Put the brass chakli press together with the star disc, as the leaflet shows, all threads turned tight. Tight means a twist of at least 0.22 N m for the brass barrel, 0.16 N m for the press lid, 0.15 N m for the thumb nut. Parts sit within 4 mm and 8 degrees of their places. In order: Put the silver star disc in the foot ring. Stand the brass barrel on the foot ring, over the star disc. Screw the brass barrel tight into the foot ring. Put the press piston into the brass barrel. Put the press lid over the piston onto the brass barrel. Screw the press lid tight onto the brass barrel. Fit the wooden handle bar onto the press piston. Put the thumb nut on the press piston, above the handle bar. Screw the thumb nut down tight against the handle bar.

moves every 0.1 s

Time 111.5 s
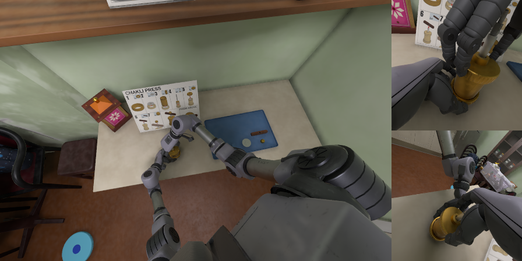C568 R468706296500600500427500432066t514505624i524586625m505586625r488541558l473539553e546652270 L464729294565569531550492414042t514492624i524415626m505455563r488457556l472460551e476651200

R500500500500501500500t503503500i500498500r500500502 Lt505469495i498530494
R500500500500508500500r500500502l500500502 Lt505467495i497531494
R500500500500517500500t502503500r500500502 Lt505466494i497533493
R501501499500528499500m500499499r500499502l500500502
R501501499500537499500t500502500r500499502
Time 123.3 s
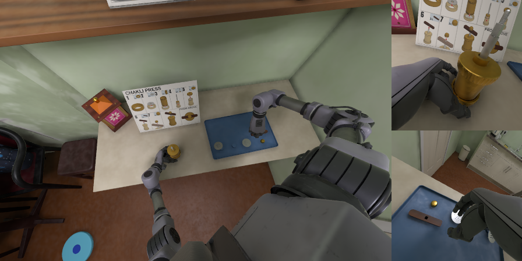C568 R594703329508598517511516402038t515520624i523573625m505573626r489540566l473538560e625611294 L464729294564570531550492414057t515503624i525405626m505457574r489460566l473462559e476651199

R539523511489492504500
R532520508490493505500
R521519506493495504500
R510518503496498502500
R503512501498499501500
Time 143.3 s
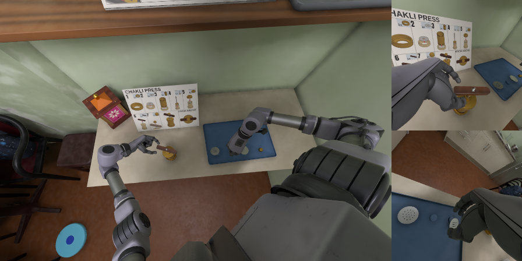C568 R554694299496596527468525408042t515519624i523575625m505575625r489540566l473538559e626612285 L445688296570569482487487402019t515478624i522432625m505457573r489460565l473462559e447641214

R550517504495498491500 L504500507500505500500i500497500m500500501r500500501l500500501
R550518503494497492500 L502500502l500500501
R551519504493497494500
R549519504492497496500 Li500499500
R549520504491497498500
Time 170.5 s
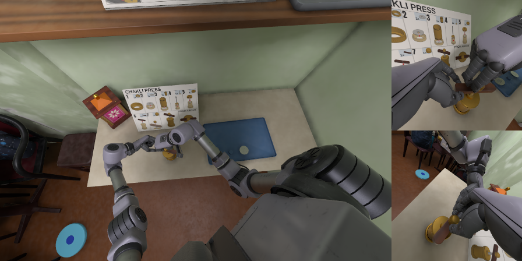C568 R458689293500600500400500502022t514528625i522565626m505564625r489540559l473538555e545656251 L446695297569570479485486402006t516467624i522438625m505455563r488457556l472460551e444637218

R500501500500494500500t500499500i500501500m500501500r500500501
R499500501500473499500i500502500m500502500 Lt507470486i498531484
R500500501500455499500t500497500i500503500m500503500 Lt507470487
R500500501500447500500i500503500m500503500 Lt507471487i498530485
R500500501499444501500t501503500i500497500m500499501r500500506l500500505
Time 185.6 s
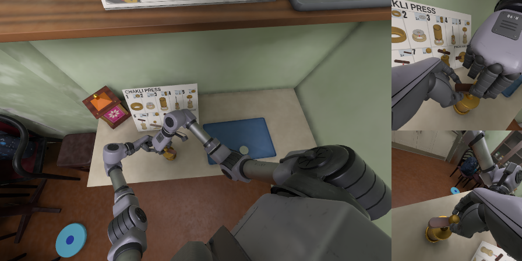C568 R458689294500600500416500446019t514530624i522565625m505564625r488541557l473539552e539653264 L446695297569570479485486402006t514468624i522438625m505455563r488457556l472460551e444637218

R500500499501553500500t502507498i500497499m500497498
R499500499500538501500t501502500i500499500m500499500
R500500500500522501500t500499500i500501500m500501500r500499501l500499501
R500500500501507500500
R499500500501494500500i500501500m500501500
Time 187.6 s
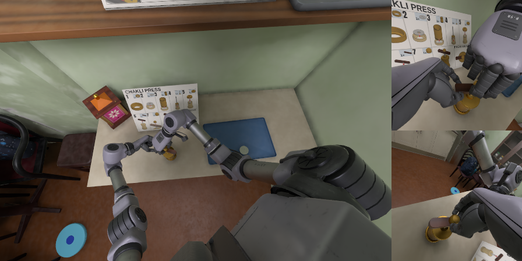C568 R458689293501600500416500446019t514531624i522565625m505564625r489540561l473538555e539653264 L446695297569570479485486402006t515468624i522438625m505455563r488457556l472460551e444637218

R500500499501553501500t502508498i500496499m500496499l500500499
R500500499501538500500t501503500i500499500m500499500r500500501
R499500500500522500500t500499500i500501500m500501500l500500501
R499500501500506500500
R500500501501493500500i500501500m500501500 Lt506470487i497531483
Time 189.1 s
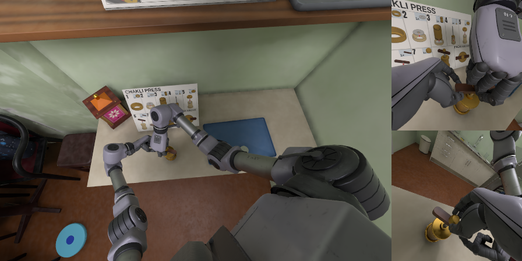C568 R458689294500600500478500402022t516529624i522566625m505565625r489540566l473538559e524645275 L446695297569570479485486402006t515468624i522438625m505455563r488457556l472460551e444637218

R500500500500527500500t500511497m500496498
R500501500500546500500t500511497i500494499m500495499r500500497
R500501499500553500500m500495498r500500497l500500498
R500500499500555500500l500500498
R500500499500556500500r500500497l500500498
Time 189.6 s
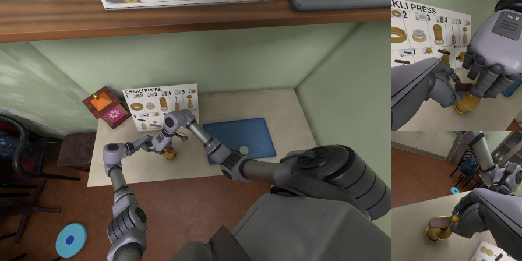C568 R458689294501600500416501446019t514530624i522565625m505564625r489540561l473538555e539653264 L446695297569570479485486402006t515468624i522438625m505455563r488457556l472460551e444637218

R500500499500553501500t501508498i500496499m500496499
R500500499501539501500t500503500i500499500m500499500r500500501l500500501
R500500500501521500500t500499500i500501500m500501500
R499500501500507500500
R500501500500494500500i500501500m500501500
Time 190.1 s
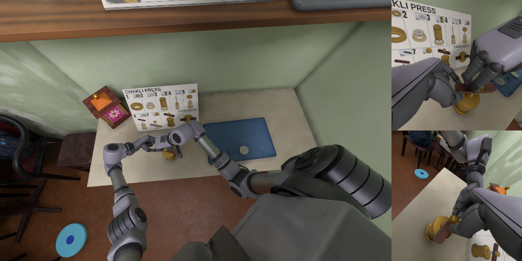C568 R458689293500600500400500502022t514529624i522566626m505565625r489540561l473538556e546656250 L446695297569570479485486402006t515468624i522438625m505455563r488457556l472460551e444637218

R500501500500473500500t501500500i500501500m500501500
R500500500500454500500t500498500i500503500m500503500
R499499502500446500500t500497500
R499499501500444500500t501500500i500497500m500499501r500500505l500500504
R499499500499443500500t501502499i500498499m500499500
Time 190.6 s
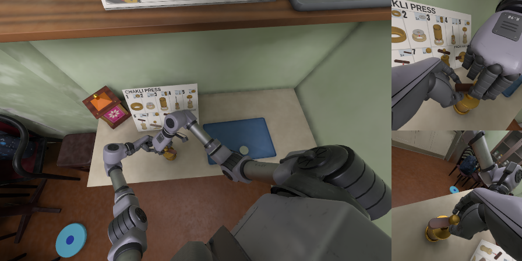C568 R458689294500600501427501431027t514526624i522568626m505568625r489540562l473538557e536652267 L446695297569570479485486402006t515468624i522438625m505455563r488457556l472460551e444637218

R499499500499447500500t501508499i500496499m500498499r500500503l500500502
R500499500499461500500t500503500i500497500m500498500r500500501l500500501
R500499500499477499500t500501500i500499500m500499500
R500500500500490499500t500504499i500497499m500497500r500500499l500500499
R499500500500497500500t500509497i500495498m500496498r500500497l500500497
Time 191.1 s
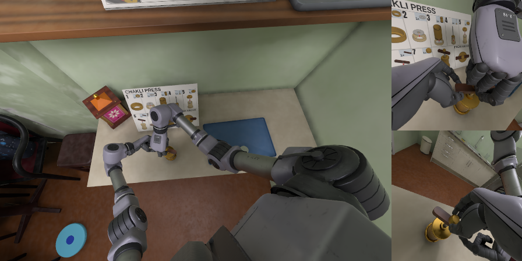C568 R458689294500600500480500402022t516529624i522566625m505565625r489540565l473538559e524645275 L446695297569570479485486402006t515468624i522438625m505455563r488457556l472460551e444637218

R500500499m500496498
Rt500510498i499494499m500495499r500500497l500500498
Rm500496499r500500497l500500498
R500499500500503500500l500500498
R500500500500509500500t500510497r500500497l500500498
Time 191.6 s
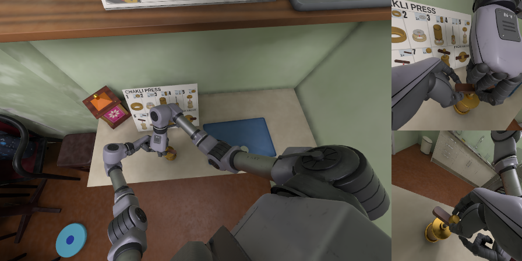C568 R458689294500600500478500402020t515530624i522565625m505564625r489540561l473538555e524645275 L446695297569570479485486402006t515468624i522438625m505455563r488457556l472460551e444637218

R500500500500527500500r500501497l500501498
R500500500500545500500
R501500499500555500500r500501498l500501498
R500500499500556500500
R500500499500555500500
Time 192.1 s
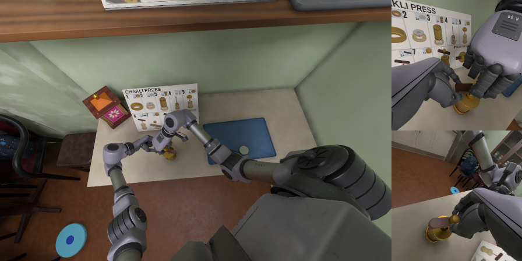C568 R458689293501600500415500447019t514530624i522565625m505564625r488541557l473539553e539653264 L446695297569570479485486402006t515468624i522438625m505455563r488457556l472460551e444637218

R500500499500552501500t502507498i500496499m500497499r500501499l500501499
R500500500501537501500t501502500i500499500m500499500r500501500l500501500
R500500500501521500500t501500500i500501500m500501500r500500501l500500501
R499500501500507500500t500499500r500499501
R500500500500494500500i500501500m500501500
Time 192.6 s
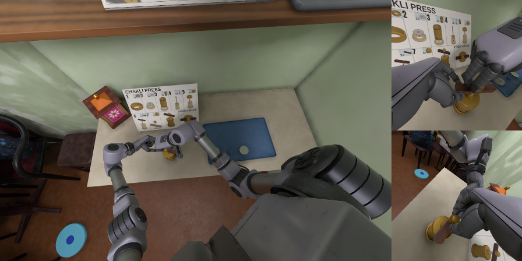C568 R458689293500600500400500502022t514528624i522566625m505565625r488541557l473539553e546656250 L446695297569570479485486402006t515468624i522438625m505455563r488457556l472460551e444637218

R500500500500473500500t500499500i500501500m500501500
R499500500500454500500t500498500i500503500m500503500
R499500502500446500500t500498500
R500500501499445500500t501502500i500497500m500498500r500499509l500499507
R500499500499443500500i500498500m500499500r500499508l500499506
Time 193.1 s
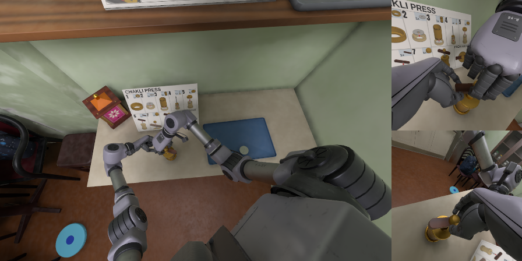C568 R458690294500600500428500431026t514527624i522568626m505567625r489540559l473539554e536652267 L446695297569570479485486402006t515468624i522438625m505455563r488457556l472460551e444637218

R499499500500447500500t501507499i500496499m500497499r500500505l500499504
R499499500499460500500t500499500i500498500m500498500r500500502l500500502
R500499500499478499500t500501500m500499500l500500501
R500499500500493499500t500506499i500496500m500498500r500500499l500500499
R500500499500505500500t501511497i500494498m500496498r500500497l500500497
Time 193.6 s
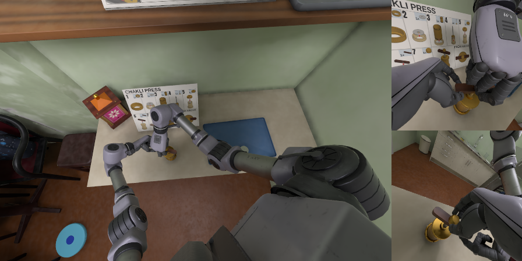C568 R458689294500600500478500403022t515528624i522566626m505565625r489540565l473538559e524645275 L446695297569570479485486402006t515468624i522438625m505455563r488457556l472460551e444637218

R500500499500526500500t501511497
R500500500500546500500t501512497i499493498m500495499r500500497l500500498
R501500499500554500500r500500497l500500498
R500500499500556500500l500500498
R500500499500555500500m500495498r500500497l500500498
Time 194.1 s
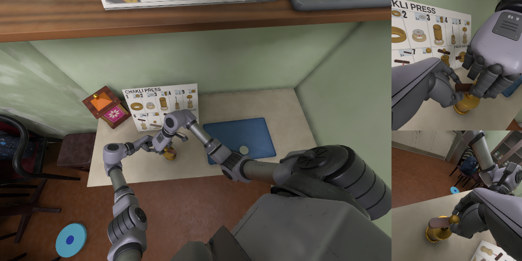C568 R458689293501600500415501447019t514530624i522564625m505564625r489540560l473538555e539653264 L446695297569570479485486402006t515468624i522438625m505455563r488457556l472460551e444637218

R500500499500552501500t502508498i500495499m500497499
R500500500500537501500t501503500i500498500m500499500r500500501l500500501
R500500500500521500500t501500500i500501500m500501500
R499500500501507500500t500499500
R500500500501494500500i500501500m500501500
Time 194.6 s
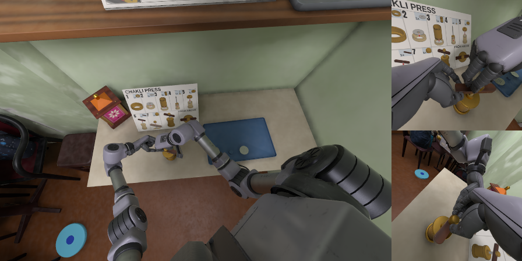C568 R458689293500600500400500502022t513528624i522566626m505565625r489540561l473538556e546656250 L446695297569570479485486402006t515468624i522438625m505455563r488457556l472460551e444637218

R500500500500473500500t500499500i500501500m500501500
R499501501500454499500t500497500i500503500m500503500
R499500502500446500500m500503500
R500499501499445500500t502503500i500497500m500498500r500500505l500500504
R500499500499443500500t502505499i500497499m500498499
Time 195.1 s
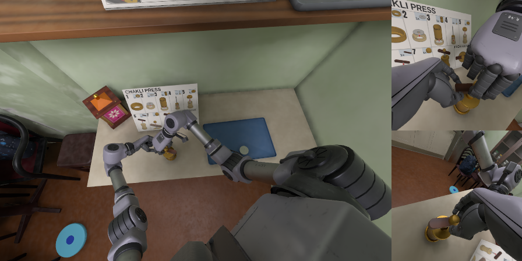C568 R458690294500600501427501432027t514526624i522568626m505567625r489540562l473538556e536652267 L446695297569570479485486402006t515468624i522438625m505455563r488457556l472460551e445637218

R499499500499446500500t502509498i500495499m500496499r500500503l500500502
R499499500499460500500t501500500i500499500m500498500r500500502l500500501
R500499500499478499500t500502500i500498500m500499500r500500501
R500499499500493499500t499506499i500495499m500498499r500500499l500500499
R500500499500506500500t500511497i499493498m500496498r500500497l500500497
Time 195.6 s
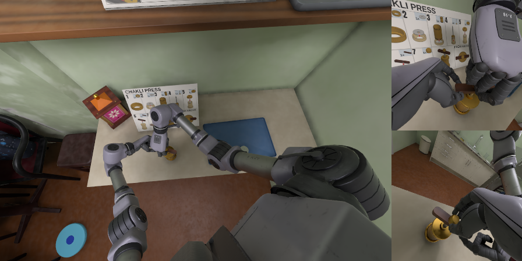C568 R458689294500600500477500403021t516529624i522565626m505564625r489540566l473538559e524645275 L446695297569570479485486402006t515468624i522438625m505455563r488457556l472460551e444637218

R500500500500526500500
R500500500500545500500t500511497m500496499r500500497l500500498
R501500499500554500500r500500497l500500498
R500500499500555500500t502510498l500500498
R500500500500555500500r500500497l500500498
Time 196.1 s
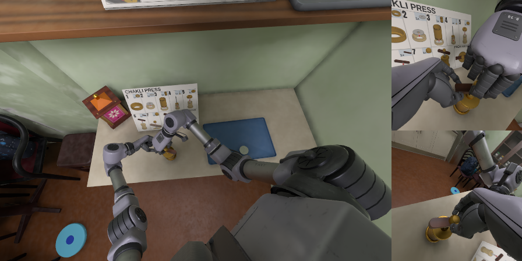C568 R458689293501600500416501446019t513530624i522564625m505564625r489540561l473538555e539653264 L446695297569570479485486402006t515468624i522438625m505455563r488457556l472460551e444637218

R500500500500553501500t503508498i500496499m500496499 Lt506470487
R500500499500538501500t501503500i500498500m500499500r500500501l500500501
R499500500501521500500t499500500i500501500m500501500
R499500500501506500500t500499500
R500500500500494500500i500501500m500502500
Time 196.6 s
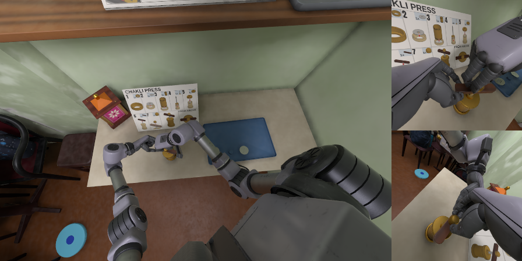C568 R458689293500600500400500502022t513528624i522566625m505565625r489540561l473538555e546656250 L446695297569570479485486402006t514468624i522438625m505455563r488457556l472460551e444637218

R500501500500473500500t501499499i500501500
R499501501500455500500t500498500i500503500m500503500
R499499501500447500500t500498500m500502500
R500499501499444500500t502501500i500497500m500499500r500500505l500500504
R500499500499443500500i500498500m500499500
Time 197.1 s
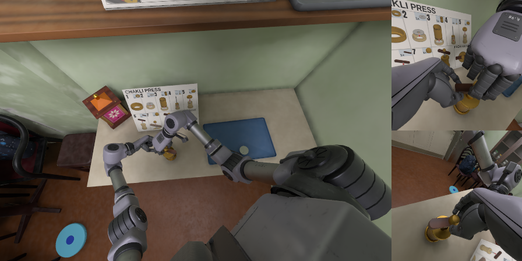C568 R458690293500600501427500432026t514527624i522568625m505568625r489540562l473538556e536652267 L446695297569570479485486402006t514468624i522438625m505455563r488457556l472460551e444637218

R499499501499446500500t502506499i500497499m500498499r500500503l500500502
R499499500499461499500t500502500i500499499m500498500r500500501l500500501
R500499500500477499500i500498500m500500501
R500499499500490500500t500504499i500496500m500499500r500500499l500500499
Rt501509498i499494499m500497499r500500497l500500497
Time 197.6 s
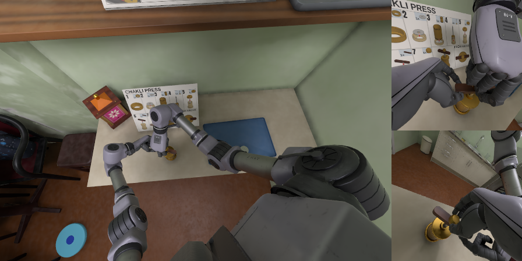C568 R458689294500600500480500402022t515529624i522566625m505566625r489540566l473538559e524645275 L446695297569570479485486402006t514468624i522438625m505455563r488457556l472460551e445637218

R500500500t501510497i500494498m500496498
Rt501510497i499493498m500496498r500500497l500500498
Rm500496499r500500497l500500498
R500500500500503500500l500500498
R500500500500509500500r500500497l500500498
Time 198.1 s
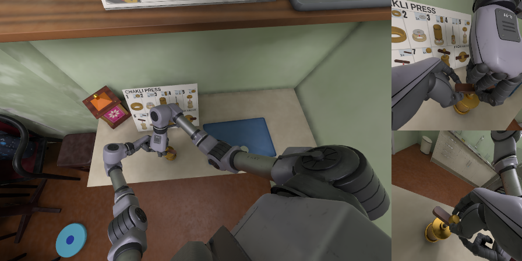C568 R458689294500600500478500402019t515530624i522565625m505564624r489540561l473538555e524645275 L446695297569570479485486402006t514468624i522438625m505455563r488457556l472460551e444637218

R500500500500527500500t501510498r500501497l500501498
R500500500500545500500
R501500499500554500500r500501498l500501498
R500500499500555500500
R500501499500555500500
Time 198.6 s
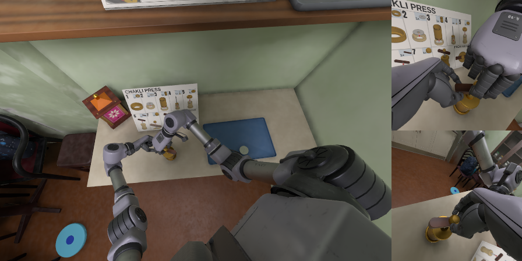C568 R458689293501600500416500446019t513530624i522565625m505564625r488541557l473539552e539653264 L446695297569570479485486402006t514468624i522438625m505455563r488457556l472460551e444637218

R500500500500553500500t503507498i500495499m500497499r500501499l500501499
R500500500500538501500t502502500i500498500m500499500r500501500l500501500
R500500499501522501500t501500500i500500499m500501500r500500501l500500501
R499500500501506500500t501499500i500500499m500502500r500499501
R499501500500494500500i500501500m500502500
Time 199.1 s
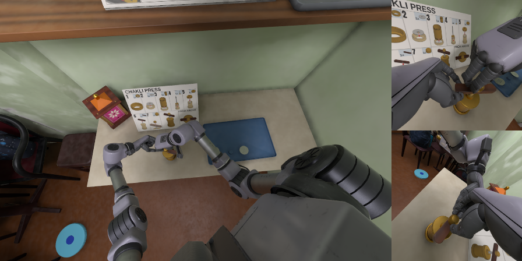C568 R458689293500600500400500502022t512529624i522566625m505565625r488541558l472539553e546656250 L446695297569570479485486402006t514468624i522438625m505455563r488457556l472460551e444637218

R500500500500473499500t501499500m500502500
R500500500500454499500t500498500i500503500m500503500
R499500501500446500500i500502500
R499500501499444500500i500501500
R500499500499443500500t501498500r500499504l500499503
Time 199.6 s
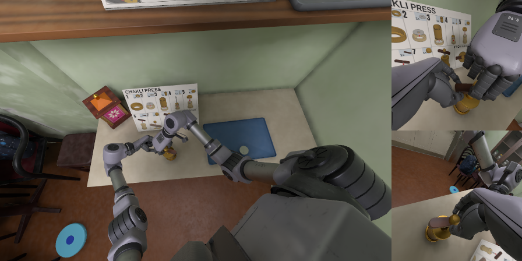C568 R458690293500600501427501431027t513527624i522569625m505568625r488541558l473539553e536652267 L446695297569570479485486402006t514468624i522438625m505455563r488457556l472460551e444637218

R499498501499446500500r500499506l500499504
R499499500499461500500t502499500l500499505
R500499499499478500500i500501500r500500504l500499504 Lt508470487
R501500499500490499500r500500503
hold
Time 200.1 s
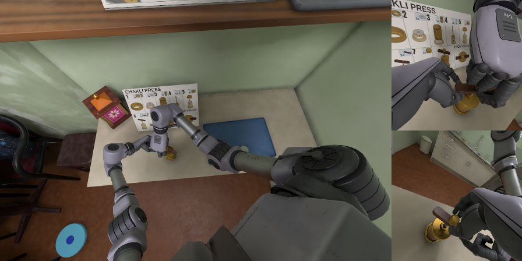C568 R458689294500600500479500402028t515525624i522569625m505568625r489540565l473537559e524645275 L446695297569570479485486402006t515468624i522438625m505455563r488457556l472460551e444637218

hold
hold
R500501500t500501500i500498500m500499500
Rt500504500i500495500m500496500
R500501500
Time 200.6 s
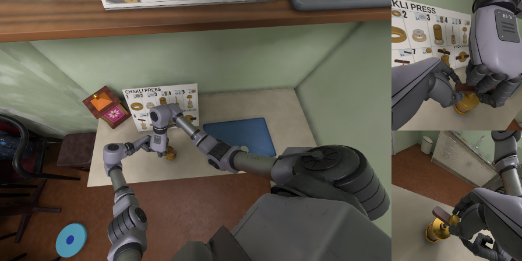C568 R458690294500600500480500402024t515527624i522566625m505566625r489540566l473537559e524645275 L446695297569570479485486402006t515468624i522438625m505455563r488457556l472460551e444637218

Rt500504501i500495500m500496501
Rt501500500i500499500m500501500
Rt501513496i499493498m500495498r500500499l500500499
Rt503526490i499487495m500489495r500500497l500500498
Rt503532486i499483493m500486493l500500497
Rt504533485i499482493m500486493r500500497
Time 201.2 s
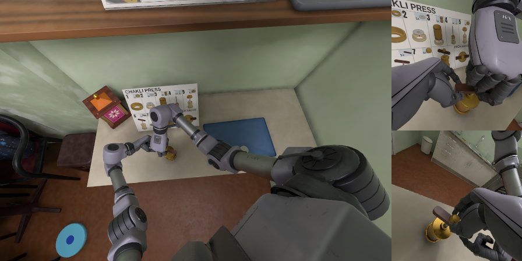C568 R458690294500600500479500402018t515531624i522564625m505563624r489540563l473537557e524645275 L446695297569570479485486402006t515468624i522439625m505455563r488457556l472460551e444637218

R500500500500502500500t503525490i499485495m500490495r500500497l500500498
R500499500500507500500t503522492i499487496m500491496l500500498
R500499500500512500500r500500497l500500498
R500500500500517501500r500501497l500501498
R500500500500520501500t505524491i499486496m500489496l500501498
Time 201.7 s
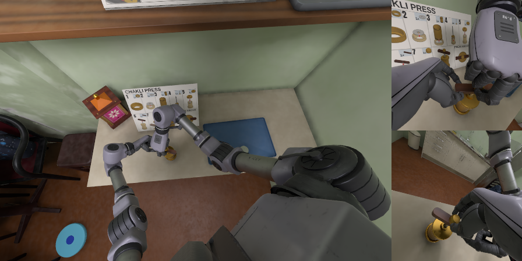C568 R458690294500600500463500407018t513531623i522564625m505563624r489540559l473537554e527647274 L446695297569570479485486402006t515468624i522438625m505455563r488457556l472460551e444637218

R500500500500521500500t506527489i499484495m500487495r500501498l500501498
R500500500500521500500t507531486i499482493m500485493r500501498l500501498
R500500500500520500500t508532486i498481493
R499500500500518500500m500484493r500501499l500501499
R499500500500515500500t510532485r500502499l500501499
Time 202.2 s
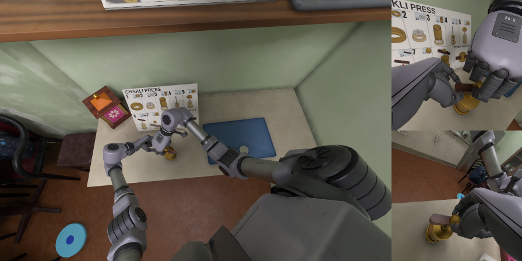C568 R458690293500600499432500426017t511531623i522564625m505564624r488542556l472539551e535651269 L446695297569570479485486402006t515468624i522438625m505455563r488457556l472460551e444637218

R499500501500511501500
R500500501501506501500
hold
R499500500500501500500
hold
